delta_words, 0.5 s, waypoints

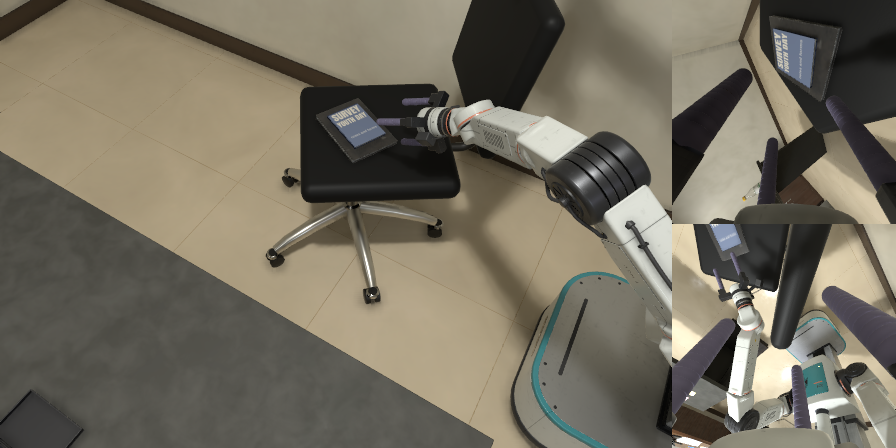R 423 487 954, -10 99 -1, 46 6 89, 114. L 159 886 936, -61 54 58, 39 84 -37, 98. Camera 1514, 0 82 57, 100 0 0

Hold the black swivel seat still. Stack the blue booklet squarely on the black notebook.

R left 1 near 2 tipaway 0 L right 0 tipaway 0
